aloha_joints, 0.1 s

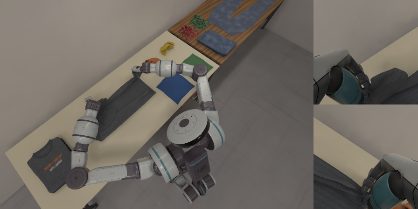R joints 129 32 -97 86 65 -57 49, 923 -53 862, 3 1 -100, 97 25 3, 1, tips 23 50 151, 30 71 153, 6 72 153. L joints -35 109 77 110 65 -71 58, 771 420 962, 3 1 -100, -96 -26 -3, 0, tips 22 -50 151, 30 -70 154, 6 -68 153. Torso joints 286. Base. Camera 43 295 2178, 35 -24 -90, -53 -85 2
[-0.603, 1.903, 1.350, 1.915, 1.142, -1.242, 1.014, 0.00, 0.022, -0.050, 0.151, 0.030, -0.070, 0.154, 0.006, -0.068, 0.153, 2.255, 0.567, -1.686, 1.509, 1.135, -0.988, 0.850, 0.01, 0.023, 0.050, 0.151, 0.030, 0.071, 0.153, 0.006, 0.072, 0.153, 0.286, 0.000, 0.000, 0.000]

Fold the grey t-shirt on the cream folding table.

[-0.595, 1.875, 1.338, 1.974, 1.132, -1.255, 1.042, 0.00, 0.022, -0.056, 0.150, 0.030, -0.064, 0.152, 0.006, -0.068, 0.152, 2.254, 0.576, -1.685, 1.528, 1.130, -0.992, 0.858, 0.00, 0.023, 0.054, 0.149, 0.030, 0.067, 0.152, 0.006, 0.071, 0.153, 0.286, 0.000, 0.000, 0.000]
